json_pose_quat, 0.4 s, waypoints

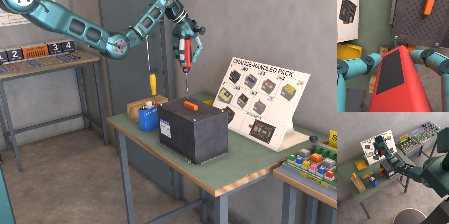R 660 55 314, 0 0 -100, -96 29 0, 42, tips 0 -27 151, 31 18 152, -23 13 151. Base. Camera -76 -1143 630, 44 83 -35, 87 -49 -7
{"arm": {"position": [0.660, 0.055, 0.314], "rotation": [0.002, -0.596, 0.803, 0.000], "gripper": 0.042, "thumb": [0.000, -0.027, 0.151], "index": [0.031, 0.018, 0.152], "middle": [-0.023, 0.013, 0.151]}, "base": [0.000, 0.000, 0.000]}

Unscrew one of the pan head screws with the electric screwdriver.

{"arm": {"position": [0.660, 0.055, 0.308], "rotation": [0.004, -0.596, 0.803, 0.004], "gripper": 0.028, "thumb": [0.000, 0.001, 0.137], "index": [-0.012, -0.004, 0.125], "middle": [0.016, -0.003, 0.125]}}
